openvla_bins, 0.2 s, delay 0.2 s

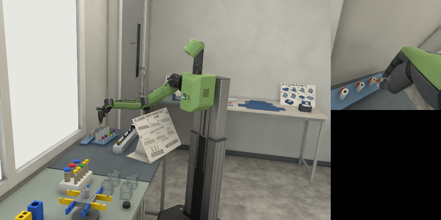R -508 88 2299, -17 91 38, -47 -41 78, 0, tips 15 36 124, 16 58 125, 7 45 63, -10 43 55. Base. Camera 803, 6 -97 -25

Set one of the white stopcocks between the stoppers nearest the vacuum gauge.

130 130 120 117 150 131 0 128 128 128 128 128 128 128 128 128 128 128 128 128 128 128
